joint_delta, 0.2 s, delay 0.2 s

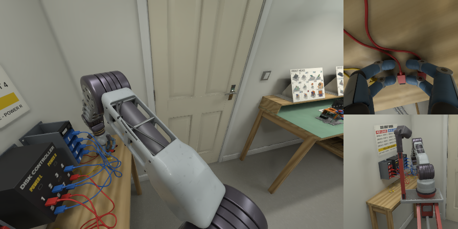R joints -8 58 73 -4 53 57, 944 82 819, -7 -6 -100, 69 -72 0, 19, tips 19 -18 131, 18 18 131, -18 18 131, -18 -18 131. Torso joints 419. Base. Camera 276 132 1414, 65 -56 -51, -65 -76 0

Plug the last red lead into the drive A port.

R500497502501499499500t500500500i500500500m500500500r500500500 B500500500
